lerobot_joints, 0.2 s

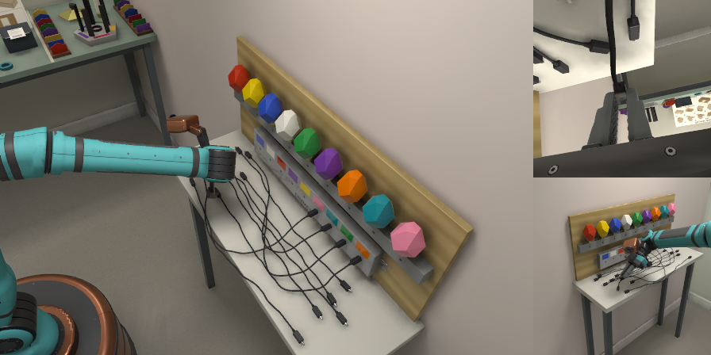R joints -10 7 106 52 82 -113, 643 277 910, -24 75 -62, -95 -30 0, 11. Camera 682 -624 1761, 13 68 -72, 98 -18 0
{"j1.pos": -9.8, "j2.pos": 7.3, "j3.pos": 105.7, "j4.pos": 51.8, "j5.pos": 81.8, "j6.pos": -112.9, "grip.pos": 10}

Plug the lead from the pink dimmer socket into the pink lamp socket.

{"j1.pos": -4.7, "j2.pos": 6.6, "j3.pos": 104.5, "j4.pos": 52.9, "j5.pos": 79.3, "j6.pos": -108.4, "grip.pos": 0}
